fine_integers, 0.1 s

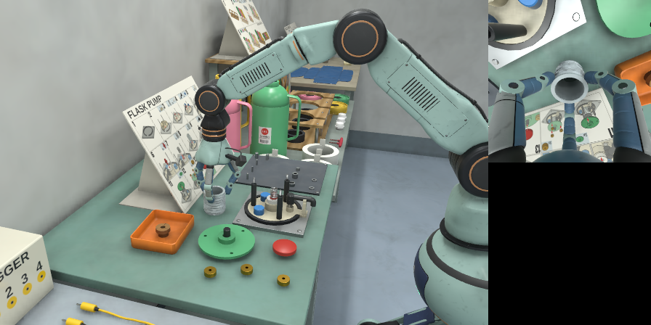R 562 25 56, 1 0 -100, 81 58 1, 51, tips 0 -34 146, 29 17 147, -29 17 146. Base. Camera 222 915 568, 26 -87 -41, -96 -29 1
56229,2530,5608,14283,27872,76,5127,0,-3357,14638,2923,1653,14657,-2937,1666,14636,0,0,0

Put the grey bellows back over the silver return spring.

56229,2530,6707,14282,27870,75,3657,0,-2334,14368,1531,851,14198,-1574,940,14184,-10,-19,0
